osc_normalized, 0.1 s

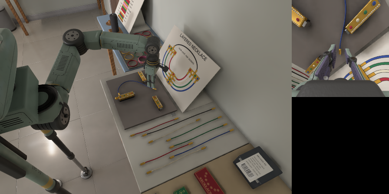R 719 171 861, 0 0 -100, 70 71 0, 25. Base. Camera 441 -496 1593, 21 61 -77, 94 -35 -2

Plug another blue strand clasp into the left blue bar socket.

[0.003, -0.004, -0.044, 0.000, 0.000, 0.000, 0.58, 0.000, 0.000, 0.000]
